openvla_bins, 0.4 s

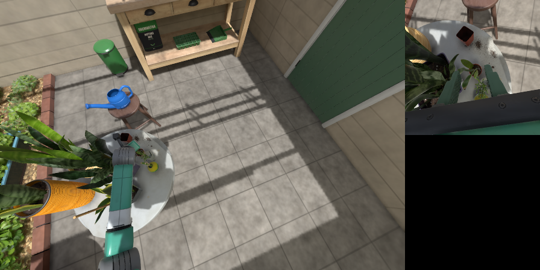R -399 67 734, -41 -10 91, 71 -65 25, 44. Camera 1522, 0 -36 -93

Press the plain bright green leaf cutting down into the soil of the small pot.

128 126 129 128 128 128 101
